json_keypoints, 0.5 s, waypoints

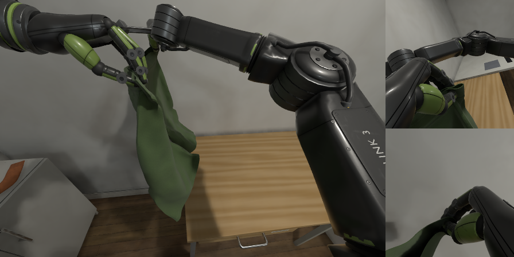R 687 90 1375, 67 17 -72, 71 14 69, 0, tips 15 46 122, 23 54 125, 4 54 124, -12 49 122, -28 51 109. L 362 90 1367, -9 -59 -80, -32 78 -54, 0, tips 16 -47 121, 20 -60 126, 4 -57 124, -12 -53 122, -27 -54 110. Base. Head -6 38. Camera 108 14 1449, 79 -9 -61, -11 -99 2
{"right": {"points": [606.6, 69.5, 1461.9, 680.2, 88.1, 1368.5, 694.4, 91.0, 1382.3], "thumb": [15.1, 45.5, 121.7], "index": [23.3, 53.9, 125.1], "middle": [4.5, 54.2, 124.4], "ring": [-12.2, 49.3, 121.8], "little": [-27.8, 51.2, 109.1]}, "left": {"points": [372.0, 160.7, 1463.3, 358.3, 97.8, 1361.6, 364.7, 82.2, 1372.3], "thumb": [16.4, -47.2, 121.0], "index": [20.1, -59.6, 126.3], "middle": [4.4, -56.8, 124.4], "ring": [-12.0, -53.0, 121.7], "little": [-27.1, -54.5, 109.5]}, "base": [0.0, 0.0, 0.000], "head": [-0.107, 0.655]}

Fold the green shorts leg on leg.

{"right": {"points": [613.3, 40.7, 1477.8, 687.1, 61.3, 1384.8, 701.2, 63.7, 1398.8], "thumb": [18.9, 67.7, 109.9], "index": [20.1, 38.6, 117.9], "middle": [4.8, 47.8, 121.3]}, "left": {"points": [370.5, 134.0, 1482.3, 356.3, 73.7, 1379.0, 362.6, 57.8, 1389.4], "thumb": [19.1, -67.5, 110.2], "index": [19.9, -40.3, 118.0], "middle": [4.8, -51.5, 121.9], "ring": [-12.0, -52.8, 121.6], "little": [-27.9, -55.0, 109.4]}, "base": [0.2, -1.1, -0.002]}
